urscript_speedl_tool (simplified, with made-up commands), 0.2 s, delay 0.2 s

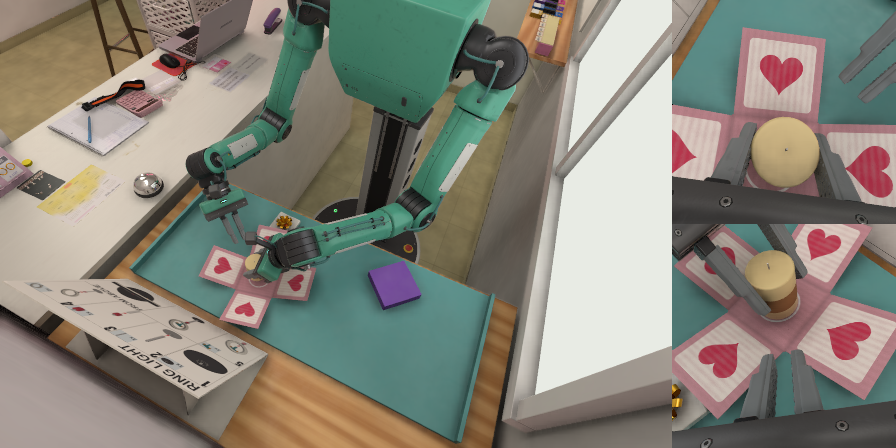R -212 825 528, 38 72 -58, -83 0 -55, 14. L -164 835 449, -62 77 18, 28 0 96, 49. Base. Camera 900, 5 82 58, 100 -6 0

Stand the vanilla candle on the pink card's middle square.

right: speedl(in_tool([0.001, -0.001, 0.001, 0.00, 0.00, 0.00]), a=5)
right: rq_move(223)
left: speedl(in_tool([-0.014, -0.002, 0.012, 0.00, 0.00, 0.00]), a=5)
left: rq_move(153)
set_base([0.000, 0.000, 0.00])
